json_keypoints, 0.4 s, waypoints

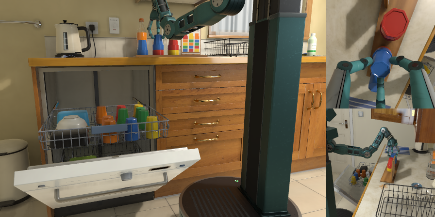R 306 -530 1035, -1 -13 -99, 12 98 -13, 47, tips 0 -31 152, 28 16 152, -28 16 153. Base. Camera 440 983 890, -10 -98 -19, -99 11 -1
{"arm": {"points": [307.8, -514.3, 1153.5, 302.0, -563.5, 1039.1, 310.2, -497.4, 1030.0], "thumb": [0.0, -31.1, 152.3], "index": [28.4, 16.4, 152.1], "middle": [-27.5, 15.9, 152.6]}, "base": [0.0, 0.0, 0.000]}

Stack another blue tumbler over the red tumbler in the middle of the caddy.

{"arm": {"points": [313.6, -508.4, 1187.9, 306.2, -570.5, 1076.8, 316.5, -486.5, 1062.4], "thumb": [0.0, -43.2, 152.2], "index": [38.0, 21.7, 152.1], "middle": [-37.4, 21.4, 152.5]}, "base": [0.0, 0.0, -0.001]}
